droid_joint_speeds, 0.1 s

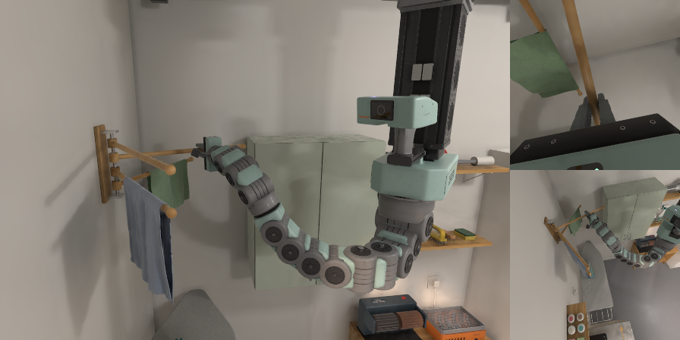R joints 7 30 29 15 -51 -24 -68, 319 -663 1730, -39 -92 0, 0 0 100, 16. Torso joints 570. Base. Camera 1115 186 1916, -78 -59 -23, -60 80 0

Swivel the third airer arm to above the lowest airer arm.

[-0.05, -0.01, 0.08, 0.01, 0.21, 0.02, -0.04, 0.90, -0.001, 0.000, 0.000, 0.00]
